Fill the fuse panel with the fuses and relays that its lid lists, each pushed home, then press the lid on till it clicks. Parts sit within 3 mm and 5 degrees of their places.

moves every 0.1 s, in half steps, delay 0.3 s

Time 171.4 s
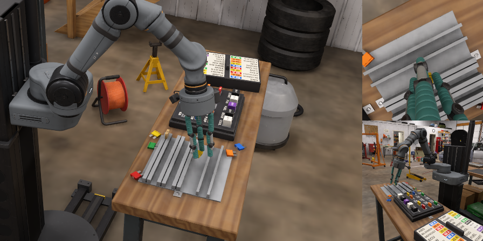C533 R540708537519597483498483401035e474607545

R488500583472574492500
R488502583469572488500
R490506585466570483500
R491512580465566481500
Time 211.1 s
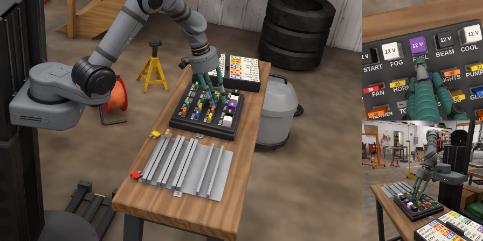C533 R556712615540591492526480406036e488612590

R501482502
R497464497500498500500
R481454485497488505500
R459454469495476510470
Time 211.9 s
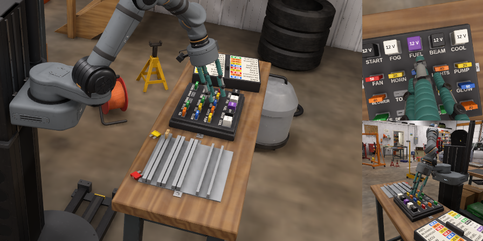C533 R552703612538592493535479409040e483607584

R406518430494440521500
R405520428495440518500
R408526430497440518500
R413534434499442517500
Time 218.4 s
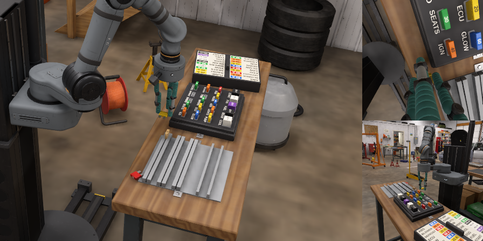C533 R511710596501600506598497520035e469601566

R555486619523496493500e537524539
R555486619523496493500
R554486617524496491500
R555488619524496491500
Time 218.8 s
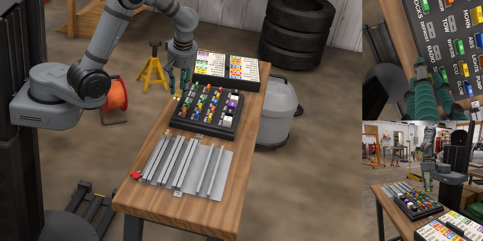C533 R521705617504598520597492521035e476604574

R554496617524496491500
R553508612522496491500
R541528586519498492500
R528544556513498494500
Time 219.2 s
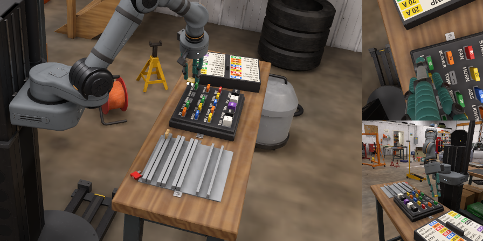C533 R534703646508592537596482523035e484609583

R514542525
R506532506504500499500
R500518494
R497506489
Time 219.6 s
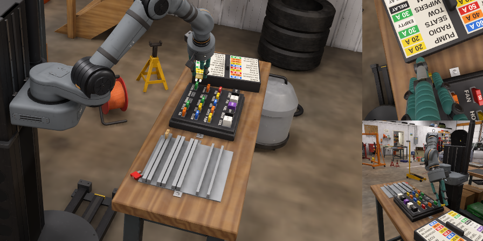C533 R542709662511588547594476523035e492617593

R495492485
R495484485
R496484480
R495488476
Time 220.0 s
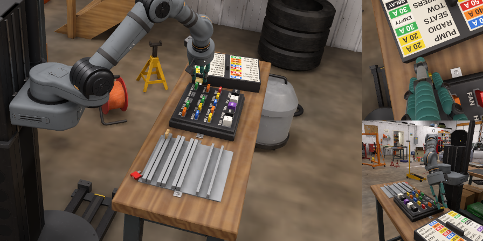C533 R542712661511587548594476522035e493620593

R494492475
R495492476
R497478484498502501500
R498462488496508501490
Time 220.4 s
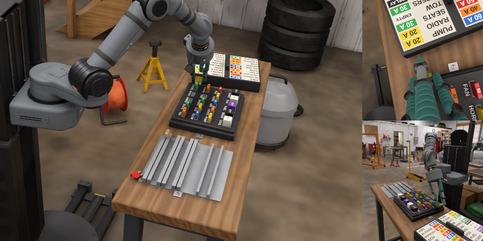C533 R541709657511587548594476522035e491617589

R495456476492532507500
R491462457485558513500
R488476445485574511500
R488494441485580507500
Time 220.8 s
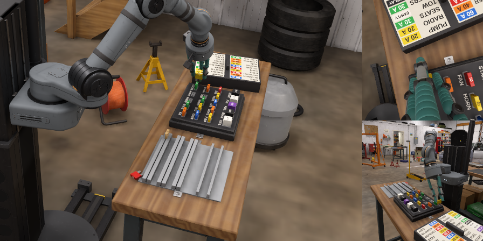C533 R540703653513588546596477517035e489614586

R489506443489580503500
R489510445490578501500
R489512445494578495500e477492507
R489512443497580490500
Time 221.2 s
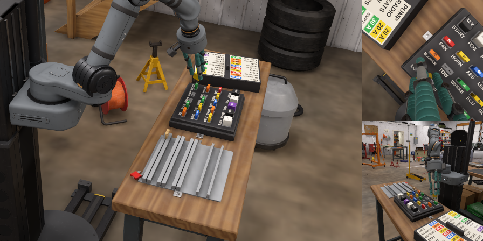C533 R538699641527593526592483466034e479605585

R486514441500576485500
R488518445501572483500
R492520461502558485500
R494518475503538489500
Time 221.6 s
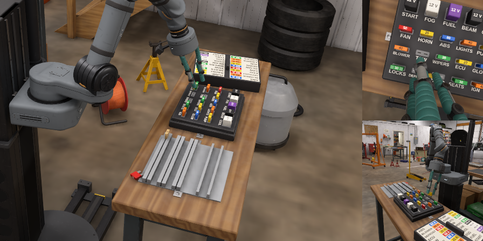C533 R535701628540592503558478421034e474603587

R496512487501518496500
R498504494
R500500500500502500500
R500500500
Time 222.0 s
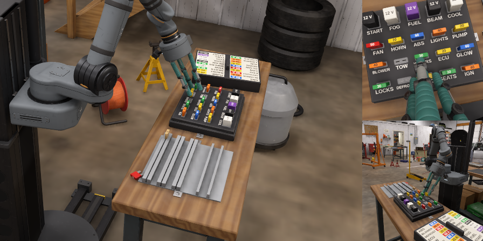C533 R534705620548587488523475406034e472604590

hold
hold
R498502501501500504500
R499506502504500507500
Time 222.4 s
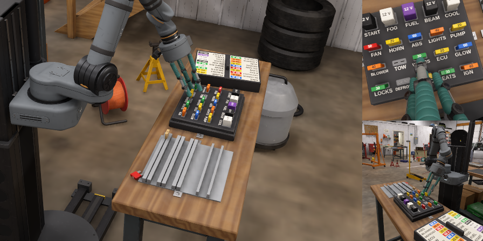C533 R534705620548587488522475406034e472604591

R501508502504500507500
R500510500
R500510500
R500512500
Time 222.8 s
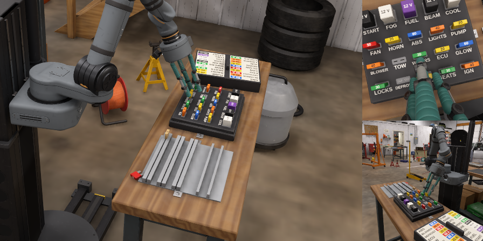C533 R533706620545589489522477405034e473604590

R500512500
R500512500
R500514500
R500514500
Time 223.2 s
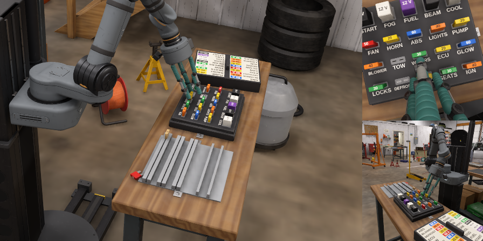C533 R533708620544589489523477405034e474605591

R502516499
R502520499
R502522499
R502518499
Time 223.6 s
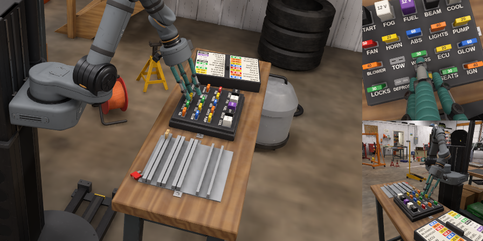C533 R533709620545589490523477405034e474605592

R502518499
hold
hold
R500510500
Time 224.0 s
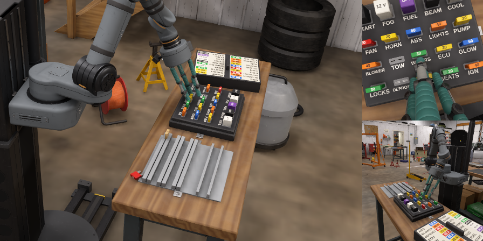C533 R533711620545589489523477405034e475606592

R500502500500500500510
R500502500500500500506
hold
hold
R500496500
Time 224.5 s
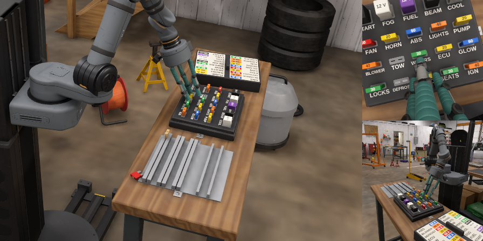C533 R533711620545589489523477405034e474606592

R498480501
R496464495502502501466
R485458465509518503500
R473464431519538507500
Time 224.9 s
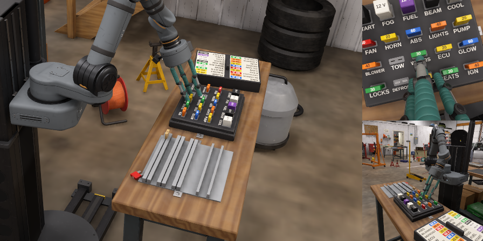C533 R533711620545589489523477405041e475606592

R463480405524552510500
R457498394524560510500
R454510391522564512500
R454514391521564513500
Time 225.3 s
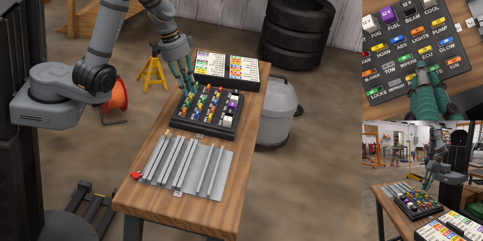C533 R529702611540591490505487401017e469601582

R456516390520564511500
R456516388518566511500
R454516391514566512500
R454516391512566513500
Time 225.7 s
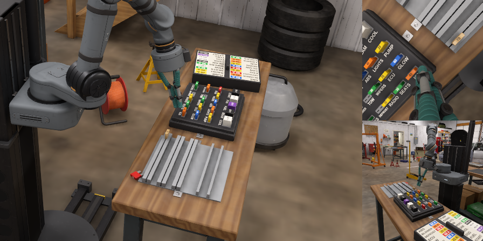C533 R519704587528595490459503409003e462598566

R454514391510566512500
R454514389508568512500
R456514390506568513500
R456516390502566512500
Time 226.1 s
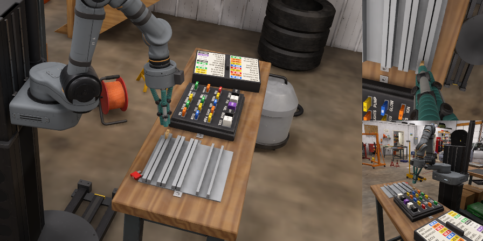C533 R509707563515598491420507441003e455598554

R456518390499566511500
R455518392497566511500
R461520405497558511500e517512459
R469524424495546510500
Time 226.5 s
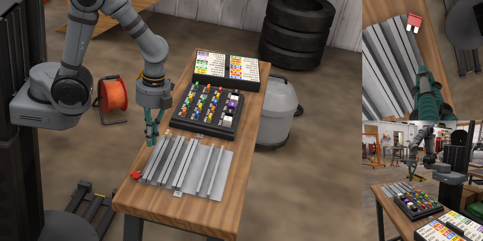C533 R499710539501600491401500488003e453598547

R481522449495528506500
R492518475496514501500
R497510490496506501500
R499504498
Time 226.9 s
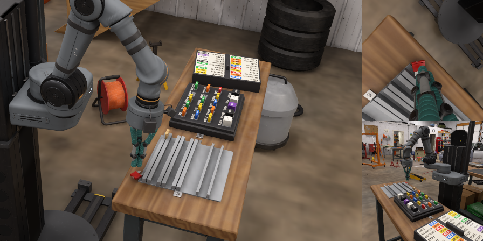C533 R491715520490599492404493528003e456600538

hold
hold
hold
hold
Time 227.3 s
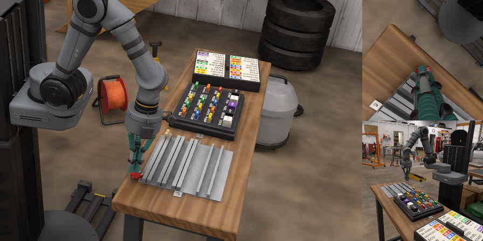C533 R490717518489599491406493532003e458601536

hold
R502500499
hold
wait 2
R498508501500500500507
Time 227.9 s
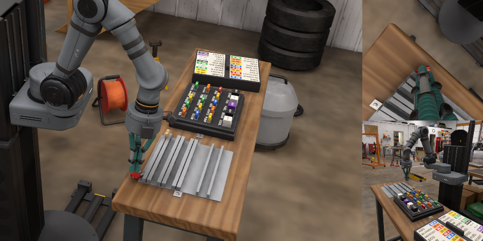C533 R490717518489599491405493532003e459601536

R498516501
R500518500
R500518500
R500516500
R500512500
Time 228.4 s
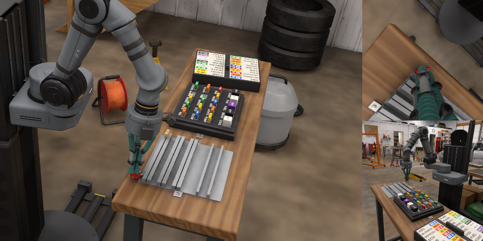C533 R490719518489599491405493532007e460602536

R498508501
R496508499
R490508495
R483510491
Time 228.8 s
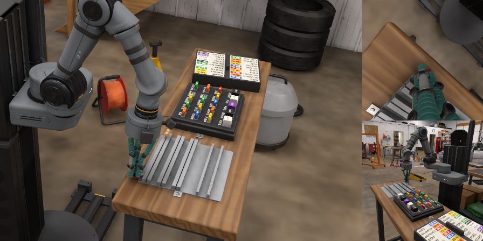C533 R491721518490599491405493532010e462603535

R476510484
R478510484
R481510485
R505506496498500499500
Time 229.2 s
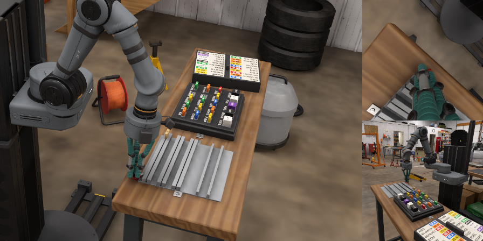C533 R489722518490599491405494532010e461602535

R502500501
hold
hold
hold
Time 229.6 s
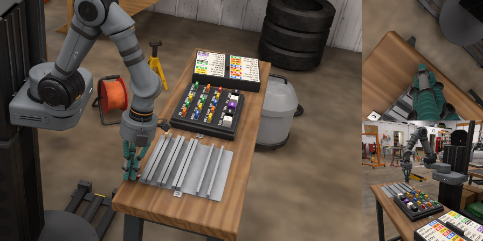C533 R487722516490599492405493532010e460602534

R500486500500500500535
R500470500500500500540
R501450502494500506540
R502436506488500514540
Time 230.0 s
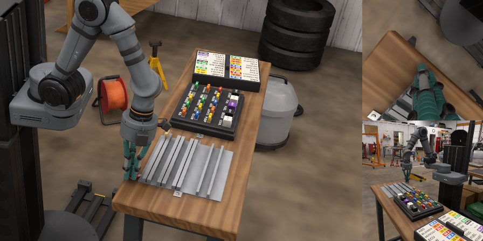C533 R487722516490599491405493532010e460602534

R507436508485500519537
R506444506485502519500
R503460503488502516500
R501476502491500511500
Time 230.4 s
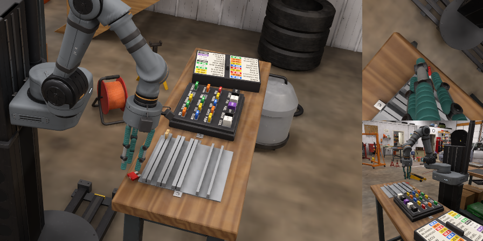C533 R488710517484598486406489532036e456600538

R501490502
hold
hold
hold
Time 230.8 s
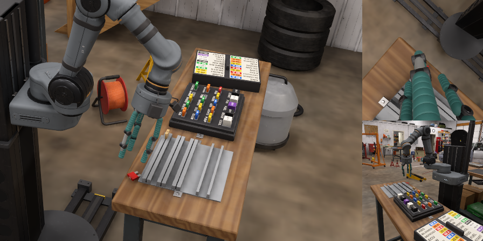C533 R488703518475594478407483533060e459600542

R498508499505500496485
R495518497511502488500
R492532494517502480500
R492544494522502477500
R494548495522502475500
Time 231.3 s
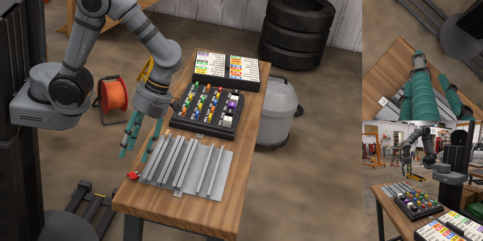C533 R488703518475594478407483533060e458600542

R494544495520502477500
R495532497514502483500
R497522497507502489500
R500510500505500494500
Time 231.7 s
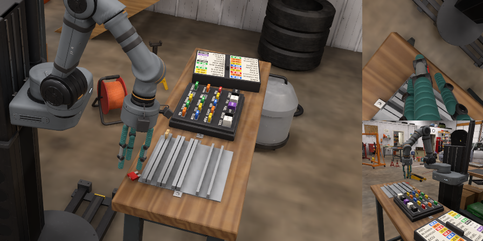C533 R487712517490599493406493533045e452599537

hold
R500500500
hold
R500502500500500500497
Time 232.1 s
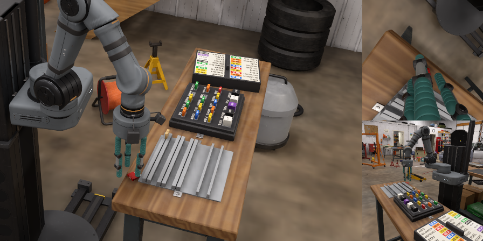C533 R486717517499600501406499534045e450600533

R502512501
R505524503
R505526503
R502520501
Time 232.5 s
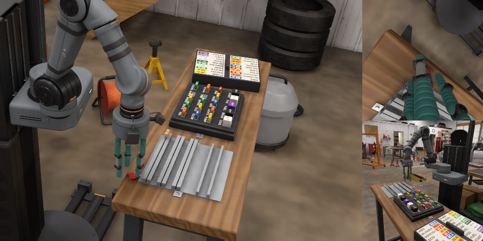C533 R486718517499600501406499534044e450600533

R498510501
hold
R500500500
R500500500498500501490
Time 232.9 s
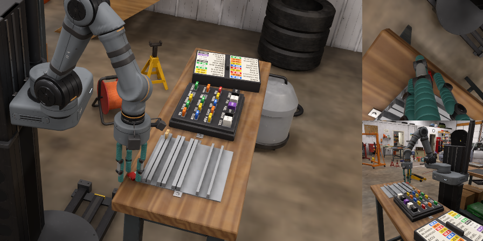C533 R487723517499600501406499534042e454602531

hold
hold
hold
hold
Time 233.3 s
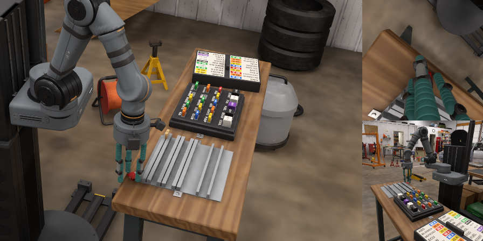C533 R487723517499600500406499534041e455602531

hold
R504480507500500500497
R510460518496496501500
R527452548489486503500
R546456582483476505500
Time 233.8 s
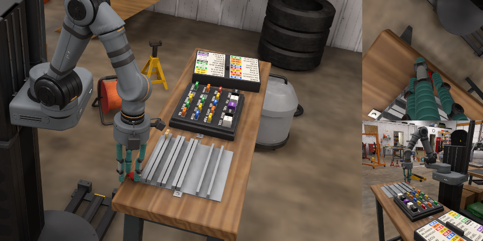C533 R487723517499600500406499534035e455602531

R558464602480472508500
R560472607478470511500
R559480605476470511500e566506568
R560482607477470513500
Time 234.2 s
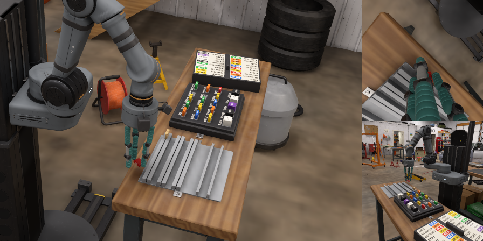C533 R492713527498600493403499525035e452599541

R558482608479472515500
R560484607479472515500
R559488605479472515500
R556496602482474516500
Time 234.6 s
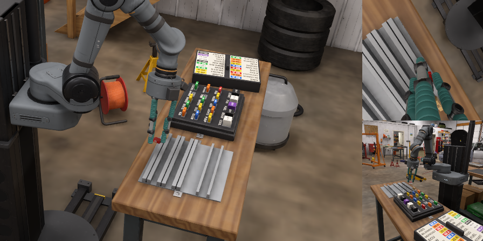C533 R505708549493596474400493503035e466600557

R546514582486478515500
R534530559488484510500
R517532528493492504500
R505528509
